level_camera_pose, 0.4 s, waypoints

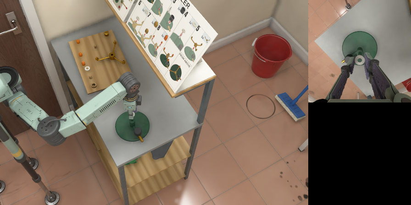R -78 1467 851, 0 100 0, 12 -1 99, 26. Base. Camera 1601, 1 85 53, 100 -2 0
R480867463500600500512499599026 B500500500

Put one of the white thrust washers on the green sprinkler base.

R480870463500600501511499599021
